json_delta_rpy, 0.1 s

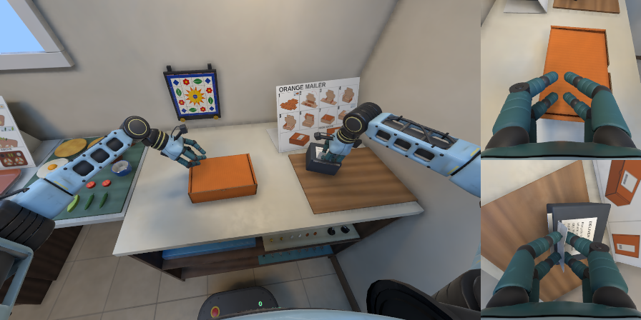R 524 -415 112, 25 -11 -96, 88 -38 27, 0, tips 19 -7 132, 19 9 132, -19 7 132, -19 -8 132. L 568 80 133, 7 -70 -71, -99 -10 0, 8, tips 19 12 131, 19 -12 131, -19 -12 131, -19 11 131. Base. Head -8 48. Camera 132 -12 585, 66 -9 -74, -14 -99 0

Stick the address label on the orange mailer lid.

{"right": {"position": {"x": 1.7, "y": -0.6, "z": 4.5}, "thumb": {"thumb_x": 0.0, "thumb_y": 10.2, "thumb_z": -7.4}, "index": {"index_x": 0.0, "index_y": -14.2, "index_z": -12.0}, "middle": {"middle_x": 0.0, "middle_y": -14.4, "middle_z": -11.8}, "ring": {"ring_x": 0.0, "ring_y": 14.4, "ring_z": -11.8}}}
